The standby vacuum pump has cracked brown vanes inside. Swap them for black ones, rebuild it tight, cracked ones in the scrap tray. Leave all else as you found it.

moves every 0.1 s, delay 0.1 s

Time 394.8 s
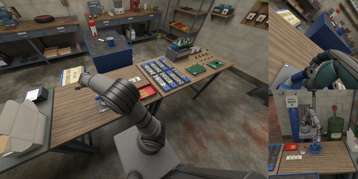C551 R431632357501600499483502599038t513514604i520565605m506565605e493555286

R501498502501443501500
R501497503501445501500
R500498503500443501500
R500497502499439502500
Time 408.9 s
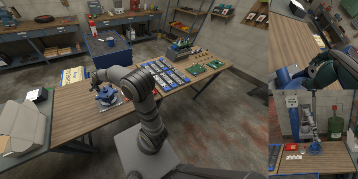C551 R431633357503600500418502557038t513514604i520565606m505565605e505552295

R498496502498431502500
R499496501498427503500t500502500i500497500m500498500
R500496501498424503500t500505500i500494500m500495500
R501498502498424502500i500494500
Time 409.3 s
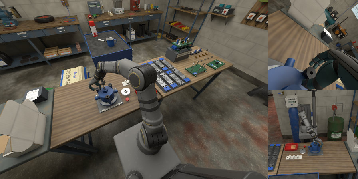C551 R431633357502600501401503483036t513515605i520563606m505564605e510559311

R503500503498442501500t500502500i500493500m500495500
R503501502498466501500t500499500i500493500m500495500
Ri500493500m500495500
Ri500499499m500495500
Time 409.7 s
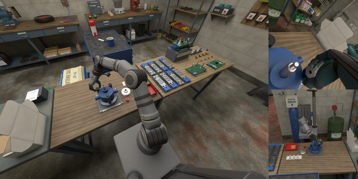C551 R431632357500600500428500430028t513516605i520556606m505557605e504574324

Rm500495500
Rt500505499i499494498m500498499
Rt500512498i499490498m500496498
Rt501517496i498488497m500493496
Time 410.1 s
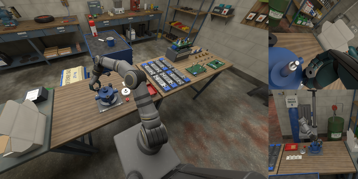C551 R431632357500600500430500429025t513517604i520555605m505555606e504576325

hold
R501500501500511500500t501515496i498488497m500492497
R500499501500534500500e516469481
R500499501500556500500
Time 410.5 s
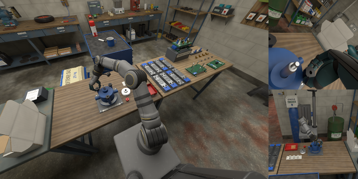C551 R431632357500600500426500433023t513519604i520554606m506555605e504575325

R501500501500571500500
R502500502500575500500
R503500502500574500500t502517496i498491497m499494498
R503500502500570500500
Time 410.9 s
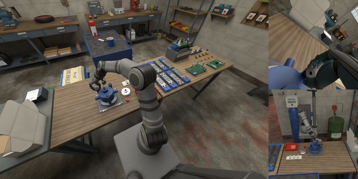C551 R430633357501600500400501502022t511518604i520552606m506554605e510560312

R503500501501564500500
R502500501501559501500
R502500500501556501500t504515497i498488496
R502500500500557501500
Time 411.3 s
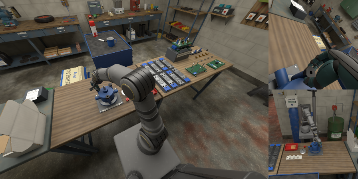C551 R431633357501600499426501567022t512520604i521554606m505555605e505553296

R502500500501560500500
R501500500501565499500
R501499500502571498500
R501499500502576498500
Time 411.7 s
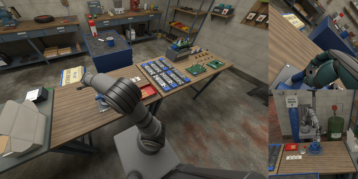C551 R431633358499600498485502599022t513520604i521554606m505555605e494554286

R501499500502578498500t503513497i497489497
R501499499501578498500t501507499i499495499m500497499
R500500498501577499500t500501500i500501500m500501500
R500500498500558499500t500500499i501502500m500502500
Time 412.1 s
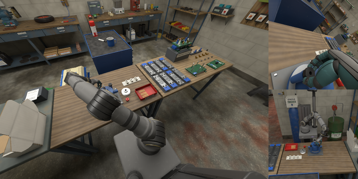C551 R431632358499600500566501575023t513518605i521553606m505555605e478567286

R500501497500532499500t500499500i500503500m500502500
R501501498500498499500t500498500i500503500m500502500
R501500499500469500500t500496500i500504500m500503500
R501499500500447500500t500494500i499511499m500507499
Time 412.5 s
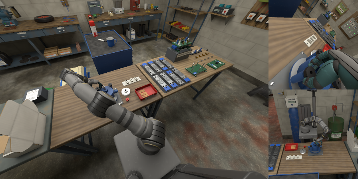C551 R431633358500600500586500551028t512517605i521557606m505559606e471580293

R501499500500436500500t500497500i499509499
R501500499500431499500i499505499m500504499
R500500498500429500500m500501500
R500500498500429500500
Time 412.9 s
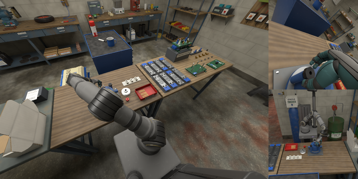C551 R431632358500600500543500590040t512513604i520565605m505565605e480564284

R501500499500429500500
R501500499500433500500
R500499500500438501500t500501500
R500498502501442501500
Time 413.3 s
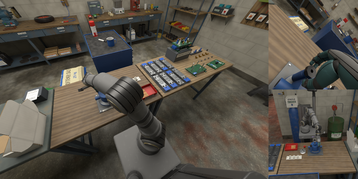C551 R431633357501600498465502594039t512513604i520565605m505565605e496554286

R501497503501444502500
R501498503500444502500
R500497503500441502500
R499497502499436502500
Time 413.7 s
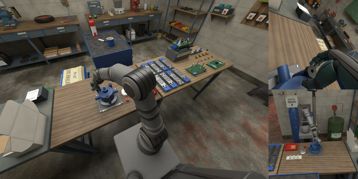C551 R431633357503600500412502547038t512514604i520565605m505565605e506553297

R498496502498432503500
R499496502498430503500
R500497502498429502500t500505500i500496500m500495500
R502499502498429501500
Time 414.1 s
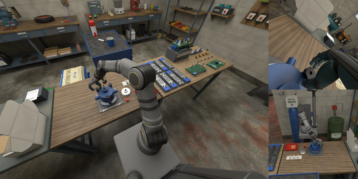C551 R430632357501600501404502474038t512514604i520565605m505565605e510561313

R503501501499443501500t500505500i500496500m500495500
R503502501499466500500t500499500i500496500m500495500
R502501500499485500500t500499500i500496500m500495500
Ri500496500m500495500
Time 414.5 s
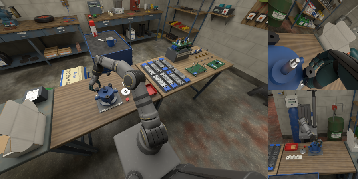C551 R431633357500600500434500425029t513517605i520560605m505558605e502576325

Ri500496500m500500501
Ri500496500m500501500
R501499501500505500500i500496500
R500499501500524500500t500506499i500499500m500496499
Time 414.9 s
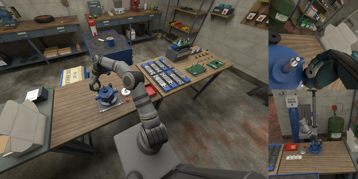C551 R431633357500600500436500423028t513516605i520556605m505557606e501578325

R500499501500545500500t501511498i499497499m500494498
R501499501500561500500t501508499i499498499m500495499
R502500500500568500500t501508499i499497499
R502500500500571500500t501510498i499496499m500496499
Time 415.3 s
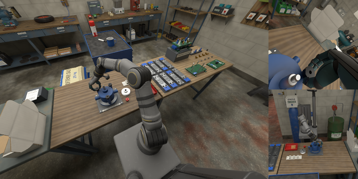C551 R430633357501600500408501462025t512518604i520556605m506555605e508568320

R502500501501570500500t502511498m500495498
R502500501501566500500t502513497i499495498m499494497
R502500501501562501500t503513497i499494498m499492497
R501500500501558501500t503514497i499493498
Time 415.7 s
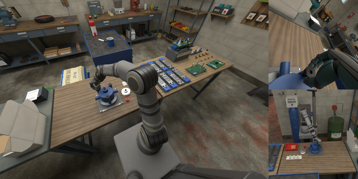C551 R431633357502600500404502529024t512520604i520556605m505556605e509555304

R501499500500556501500m500491497
R500499500500556501500t501513497i499492498
R500499500501560500500
R500499501502565499500
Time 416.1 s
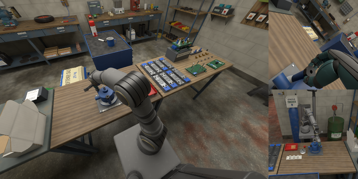C551 R431633357500600497448502585023t513521604i520556605m505556605e501552291

R500498501503569499500
R501498501503571498500
R501498500502571498500
R500499500502571498500t501511498i499495499m500494498
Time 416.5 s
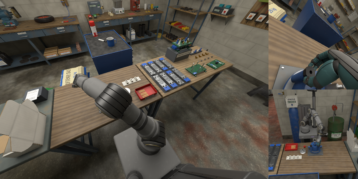C551 R431633358499600498521502598023t513520604i520555605m505555605e488558284

R500499499501571499500t500504499i500499499m500498499
R500499499501567499500t501500500i500501500m500501500
R500500498500546499500t501499500i500502500m500502500
R501500498500520499500t501499500i500503500m500502500
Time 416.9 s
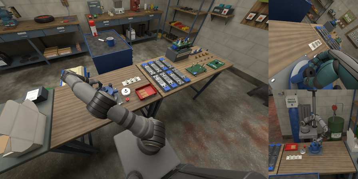C551 R431632358499600501584500554026t512519604i520556605m505557605e473575290

R501500498500487500500t501498500i500503500m500502500
R501499500500463500500t500495500i500506500m500506499
R501499500499445500500t500496500i500506501
R501499500500437500500m500504500
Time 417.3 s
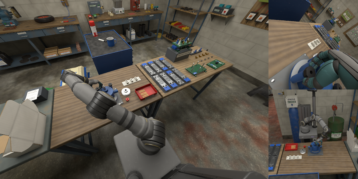C551 R431633358500600500576500565033t512516604i520561605m506562605e472576291

R501500499500433500500i500502500
R500500499500432500500
R500501499500431500500
R500500499500432500500
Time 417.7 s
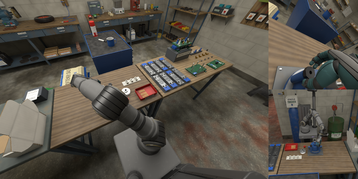C551 R431633358500600499512501599038t512514604i520564605m506565605e485560284

R500500499500436501500
R500499500500441501500
R501498502501444501500
R501497503501445501500
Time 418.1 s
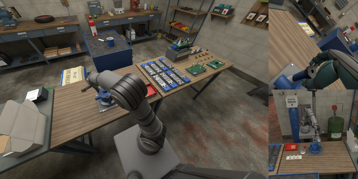C551 R431633357501600499444502583038t512514604i520564605m506565605e499553289

R501497503500445501500t500503500i500498500m500497500
R500497503500441502500t500506500i500496500m500495500
R499497502499441503500i500496500m500495500
R499496502499455503500t500505500i500496500m500495500
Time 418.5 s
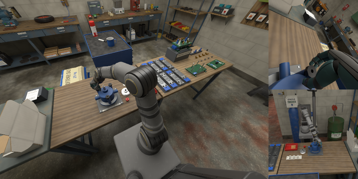C551 R431633357503600501406503533032t512518604i520562605m505561605e508554300

R499496502498474503500t500504500i500496500m500501500
R500498501t500499500i500496500m500502500
Ri500496500
Ri500496500
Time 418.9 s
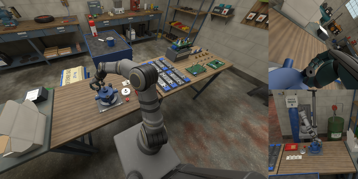C551 R431633357500600500400500503028t513519605i520557605m506561605e511558310

Rt500505499i499500500m500498500
R501500501500500500500t501509498i499498499m500496499
Rt501510498
Rt500508499i500497499
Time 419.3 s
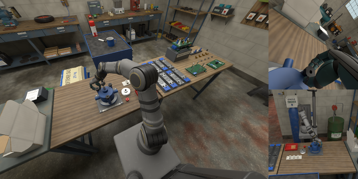C551 R431633357500600500400500503025t513520604i520557605m506559605e511558310

R500499500i500496499m500498499
Rt500508498i499495499
Rt500510498m500497499
Rt500511497i499494499
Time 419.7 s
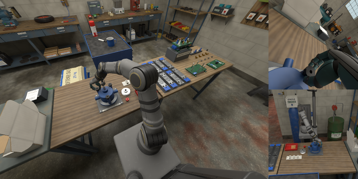C551 R431633357500600500400500503024t513521604i520557605m506558604e511558310

R500499501500502500500t500513497m500496499
R500500501500517500500t501520494i499490497m499493498
R500500501500536500500t502526491i498487496m499490497
R500500501500550500500t503529489i498486496m499489496
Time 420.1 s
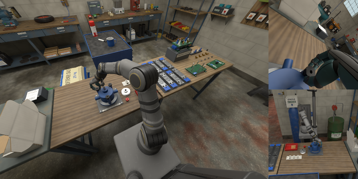C551 R431633357501600500401501512023t512521604i520556605m505557604e511558309

R500500501500555500500t504531487i498485495m500487495
R500500501500556500500
R500500501501556501500
R500500501501557501500
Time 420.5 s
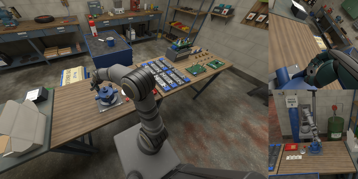C551 R431633357501600498425502566021t512523604i521555605m506557604e505553296

R500499501502558501500
R501499502502554500500
R501499502502545499500
R502499502502535499500t509529487m498485494
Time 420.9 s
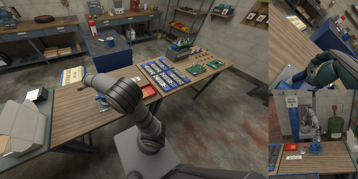C551 R431633357500600499477501597021t509523604i521555605m506558605e495554286

R502499502501529500500
R502499502500527500500
R503499502500526500500
R503499501500526499500t511530487
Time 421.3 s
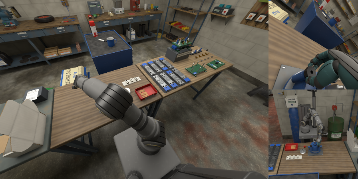C551 R431633357499600500510500599021t508523604i521554605m505558605e488558284

R503499501500525499500
R503499501500521500500
R502499501500514500500t513530487i495486495
hold
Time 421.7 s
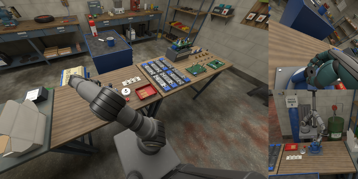C551 R431633357500600500534500594020t507524603i522554605m504558605e483562284

hold
Rt515530487i496485494
hold
Rt512523492i497488496m501489496
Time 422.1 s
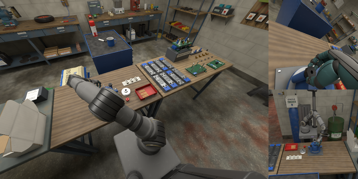C551 R431633357500600501538499593020t508523604i521555605m504558605e482563284

Rt504508498i499496499m500496499
Rt499500500i500501500m500501500
Rt499499500
Rt500499500i499502500m500502500
Rt500499500i499502500m500503500
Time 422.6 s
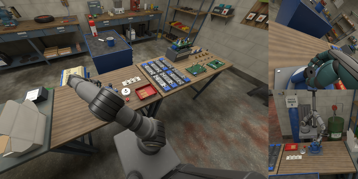C551 R431633357500600501538500592025t507521604i522557605m504559605e481563284

Rt501494500i499505500m500506500
Rt503490500i499509500m501507500
Rt504493500i499507500m501505500
Rt504497500m501501500
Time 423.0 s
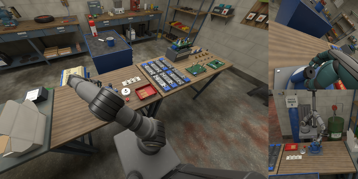C551 R431633357500600500539500592038t509514604i521564605m504566605e481563284

R501498501t503498500i500502500m501501500
R501486501t502495500i500505500m500504500
R503471501500499500500
R511454503500494500500m500503500
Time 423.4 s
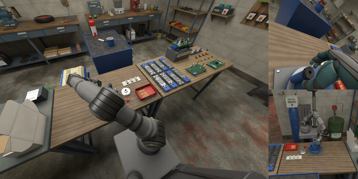C551 R431631357500600500539500592046t513510604i520568605m505569605e482563284

R521445507499487500500
R539453513499476500500
R554471518500466500500
R565496520500459500500
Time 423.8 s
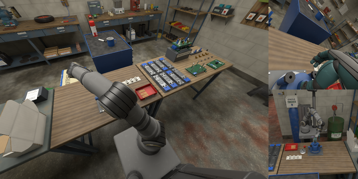C551 R439615360500600500522500597050t513508604i520571605m505570605e491556283

R568516520500456500500
R563530518500458500500
R556535516500463500500
R549538514501468500500
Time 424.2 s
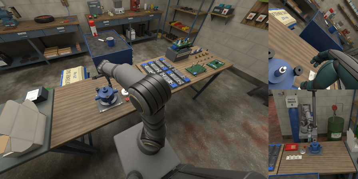C551 R459620366500600499475501597050t513508604i520571605m505570605e512548283

R544539514501471500500
R542542514501474500500
R538546514501476500500e501506529
R535552513502478500500
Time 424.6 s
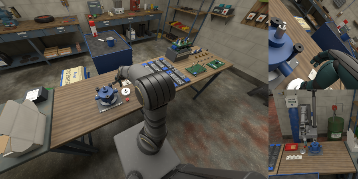C551 R474633370500600498445502584050t513508604i520571605m505570605e515547286

R528551511502482501500
R520543508501488501500
R511530504
R505516502500497500500
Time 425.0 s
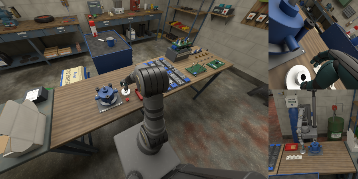C551 R482649373500600500431500572050t513508604i520571605m505570605e516551297

hold
hold
hold
hold
R500506500
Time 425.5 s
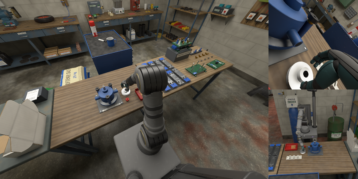C551 R483652373500600500430500571050t513508604i520571605m505570605e516552301

R500512500
R500514500500499500500
R500512500t500504500i500497500m500498500
R501508501t500507500i500495500m500495500
